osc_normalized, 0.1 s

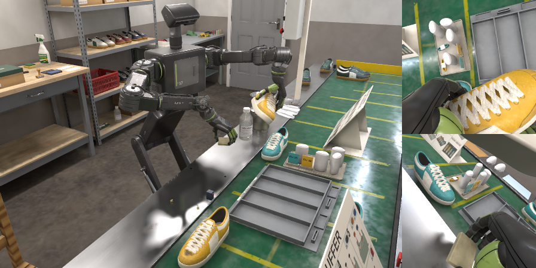R 435 -71 159, -10 13 -99, 76 64 0, 49, tips 15 15 124, 21 80 126, 4 80 125, -12 71 121, -27 76 109. L 553 74 326, -46 -47 -75, -54 -52 66, 74, tips 15 -1 124, 20 -90 125, 4 -89 125, -12 -90 122, -27 -88 109. Base. Camera 1360 -1074 837, -66 61 -43, 68 73 -1

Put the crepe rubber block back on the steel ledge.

[-0.008, 0.010, -0.018, -0.006, -0.010, 0.110, 0.28, 0.000, 0.000, 0.000, 0.000, 0.000, 0.000, 0.000, 0.000, 0.000, 0.000, 0.000, 0.000, 0.000, 0.000, 0.000, 0.000, 0.000, 0.000, 0.000, 0.000, 0.000, -0.23, 0.000, 0.000, 0.000, 0.000, 0.000, 0.000, 0.000, 0.000, 0.000, 0.000, 0.000, 0.000, 0.000, 0.000, 0.000, 0.000, 0.000, 0.000]
